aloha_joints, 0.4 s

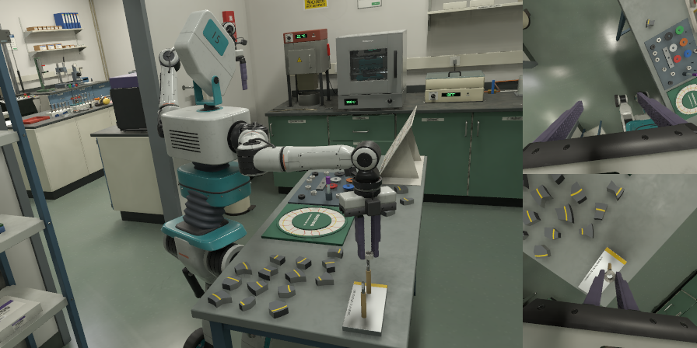R joints 84 141 -84 71 -87 94 -120, -90 -739 956, 0 0 -100, 77 -64 0, 25. L joints 157 24 -137 66 -35 107 -155, 438 243 1277, 0 0 -100, 0 -100 0, 128. Torso joints 346. Base. Camera -937 -1218 1519, 68 66 -32, 67 -73 -10
[2.732, 0.414, -2.394, 1.158, -0.603, 1.875, -2.699, 1.00, 1.469, 2.458, -1.470, 1.245, -1.512, 1.634, -2.090, 0.19, 0.346, 0.000, 0.000, 0.000]

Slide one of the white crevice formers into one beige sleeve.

[2.732, 0.413, -2.394, 1.156, -0.602, 1.876, -2.699, 1.00, 1.549, 2.465, -1.551, 1.261, -1.555, 1.579, -2.087, 0.16, 0.346, 0.000, 0.000, 0.000]
